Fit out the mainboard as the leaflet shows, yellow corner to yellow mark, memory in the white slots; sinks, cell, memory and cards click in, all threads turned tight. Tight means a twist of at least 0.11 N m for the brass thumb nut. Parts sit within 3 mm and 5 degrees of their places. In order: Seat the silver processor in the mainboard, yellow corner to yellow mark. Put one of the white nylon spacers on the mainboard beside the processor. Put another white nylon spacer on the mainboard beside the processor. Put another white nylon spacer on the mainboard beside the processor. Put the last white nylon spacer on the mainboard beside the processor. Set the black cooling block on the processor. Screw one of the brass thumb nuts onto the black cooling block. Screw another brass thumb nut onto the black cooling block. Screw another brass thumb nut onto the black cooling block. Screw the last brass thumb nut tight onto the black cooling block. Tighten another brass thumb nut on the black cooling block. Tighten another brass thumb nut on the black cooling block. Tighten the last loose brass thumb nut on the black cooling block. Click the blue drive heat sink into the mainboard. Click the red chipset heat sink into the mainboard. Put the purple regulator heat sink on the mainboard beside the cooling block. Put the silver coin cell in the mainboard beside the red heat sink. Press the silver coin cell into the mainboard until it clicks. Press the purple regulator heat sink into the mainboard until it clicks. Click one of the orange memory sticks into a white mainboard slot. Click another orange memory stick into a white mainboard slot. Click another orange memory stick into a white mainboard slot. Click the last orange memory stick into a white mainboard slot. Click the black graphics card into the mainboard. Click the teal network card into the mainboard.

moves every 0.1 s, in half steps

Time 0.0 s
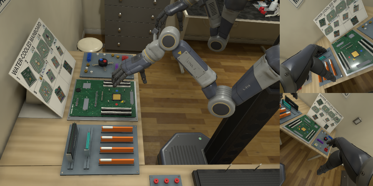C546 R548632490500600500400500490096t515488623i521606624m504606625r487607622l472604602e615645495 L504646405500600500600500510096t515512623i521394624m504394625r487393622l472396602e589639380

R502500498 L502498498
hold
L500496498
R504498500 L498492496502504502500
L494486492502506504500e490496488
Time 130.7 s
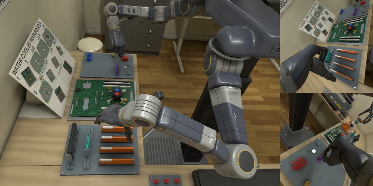C546 R489685496500600500546500411004t515534624i515561625m506545563r490543556l478542551e543645548 L496659357500600500576500435096t515512623i521394624m504394625r487393622l472396602e582638322

R523500395498468500500e451504467
R525500397500468500500e445502464
R523500397500468500500e441502458
R523498395498468500500e436498450
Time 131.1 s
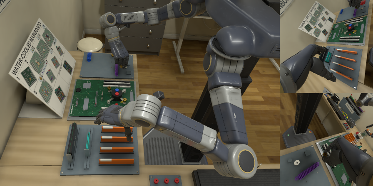C546 R493685473500600500566500425004t515534624i515561625m506545563r490543556l478542551e531645540 L496659357500600500576500435096t515512623i521394624m504394625r487393622l472396602e582638322

R523498395498468500500e436496444
R523500397500468500500e436494436
R521500401500470500500e438492430
R518504417498474500500e452492435
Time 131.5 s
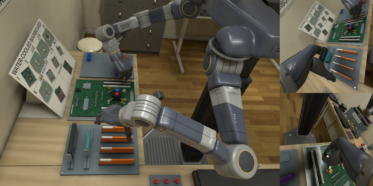C546 R498685450500600501582500443004t515534624i515561625m506545563r490543556l478542551e517644526 L496659357500600500576500435096t515512623i521394624m504394625r487393622l472396602e582638322

R514512438498480500500e468496449
R509522468
R504530494
R502528504
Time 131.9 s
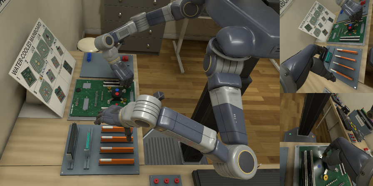C546 R499691444500600500586500449004t515534624i515561625m506545563r490543556l478542551e513644519 L496659357500600500576500435096t515512623i521394624m504394625r487393622l472396602e582638322

R502520504
hold
hold
hold
hold
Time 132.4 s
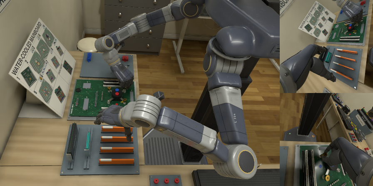C546 R499693444500600500586500448004t515534624i515561625m506545563r490543556l478542551e514646519 L496659357500600500576500435096t515512623i521394624m504394625r487393622l472396602e582638322

R502500502
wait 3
R502502502
R502504502
R500506502
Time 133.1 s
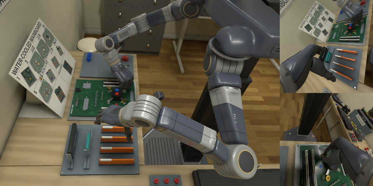C546 R499693444500600500586500448004t515534624i515561625m506545563r490543556l478542551e514646519 L496659357500600500576500435096t515512623i521394624m504394625r487393622l472396602e582638322

R500508502
R502508502
R504506502
R502504502500506500500
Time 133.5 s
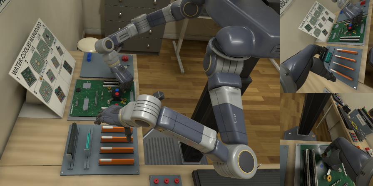C546 R499695444500600500586500448004t515534624i516560625m506545563r490543556l478542551e515647519 L496659357500600500576500435096t515512623i521394624m504394625r487393622l472396602e582638322

R502500502500520500500
R502500502500552500500e539522533
R502500502500574500500
R502500502500552500500
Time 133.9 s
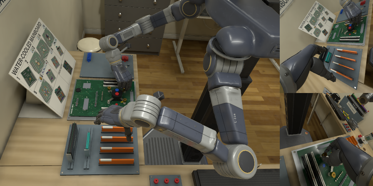C546 R499695444501600500563500422004t515534624i516560625m506545563r490543556l478542551e523651525 L496659357500600500576500435096t515512623i521394624m504394625r487393622l472396602e582638322

R502500502500518502500
hold
R502500500500500500500
hold
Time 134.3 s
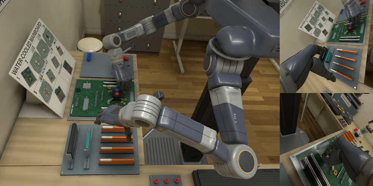C546 R499695444500600500556500417004t514534624i516560625m506545563r490543556l478542551e525652526 L496659357500600500576500435096t515512623i521394624m504394625r487393622l472396602e582638322

hold
R502500500500496500500t501511497i502490497
R504500498500490500500t500504499i500496499
R504500498500474500500t500499500i500501500
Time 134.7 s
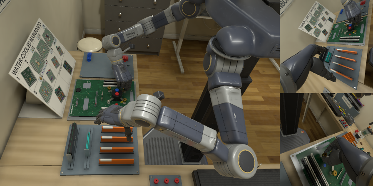C546 R499695444500600500561500421006t514532625i516560625m506545563r490543556l478542551e524652525 L496659357500600500576500435096t515512623i521394624m504394625r487393622l472396602e582638322

R502500504498460500500t500498500i500503500
R499500528500468500500t500498500i500504500e480480501
R493500546500484500500t500497500i500504500
R489500522500494500500t500494500i500504500m500498503r500498504l500499501
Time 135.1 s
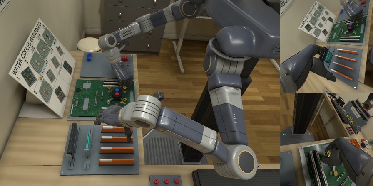C546 R498695449500600500575500434012t515529625i515567626m506545563r490543556l478541551e520649525 L496659357500600500576500435096t515512623i521394624m504394625r487393622l472396602e582638322

R484498484i499503499m500499506r500499504l501498505
R473498471m500500506r500498507l501499504
R467498467i498501499m500500506
R503500458i499495499m500500505r500500503l500500502
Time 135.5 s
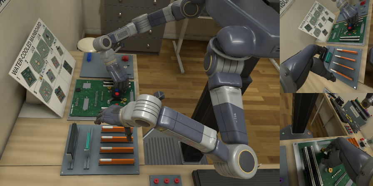C546 R494695443501600500576500435018t514525625i514572625m506544571r490540563l478540556e516647520 L496659357500600500576500435096t515512623i521394624m504394625r487393622l472396602e582638322

R549500451i500496500m500500502r500500502
R554498482m500500502r500500502l500500502e512512506
R535498523m500500502r500500502
R529500535i501498500l500500502
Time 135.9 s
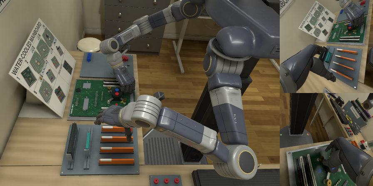C546 R502695440500600500576500434018t505524624i515569625m507543573r490540565l478540558e518649520 L496659356500600500576500435096t515512623i521394624m504394625r487393622l472396602e583638322

R531500535t508500500
R499500550t515504500i500499500l501500501
R464500555t516511500l501499501
R455498521t504505499
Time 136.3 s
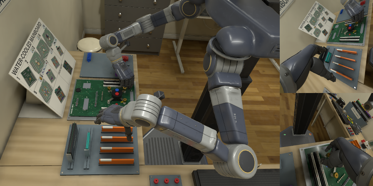C546 R499695450500600500575500434015t518526624i515568625m507544574r490541566l479539559e521650525 L496658357500600500576500435096t515512623i521394624m504394625r487393622l472396602e582638322

R469500481t498501500
R471500469t497499500
R467500469
R505500460t499499500i500493499e483492478
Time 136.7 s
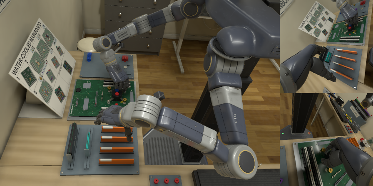C546 R495695441501600500576499435016t516525624i515569625m507544574r490541566l479539560e515647518 L495659357500600500576500435096t515512623i521394624m504394625r487393622l472396602e582638322

R549498453
R552498484i500499500
R535498521
R531500533
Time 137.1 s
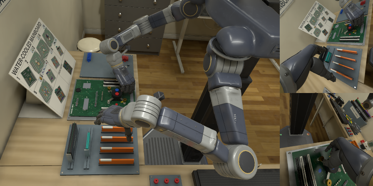C546 R502695440500600500575500434017t506524623i515568625m507544574r490541566l479539560e518649520 L496659356500600500576500435096t515512623i521394624m504394625r487393622l472396602e583638322

R531500535t507501501
R499500550t514504501
R464500555t515511500
R457498523t504505500
